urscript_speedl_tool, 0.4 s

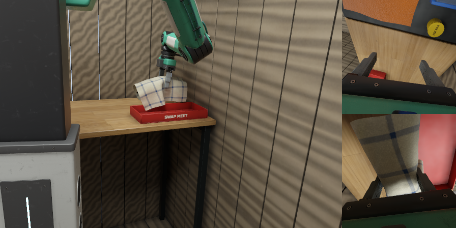R -24 248 1379, -11 99 -5, 41 0 -91, 68. L -491 203 1196, 34 94 -2, -39 16 91, 95. Base. Camera 373, 1 28 96, 100 -5 0

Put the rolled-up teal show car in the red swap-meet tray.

speedl(in_tool([0.015, 0.124, 0.100, 0.00, 0.00, 0.00]), a=5) # right
rq_move(139) # right
speedl(in_tool([0.001, 0.000, 0.000, 0.00, 0.00, 0.00]), a=5) # left
rq_move(34) # left
set_base([0.000, 0.000, 0.000])
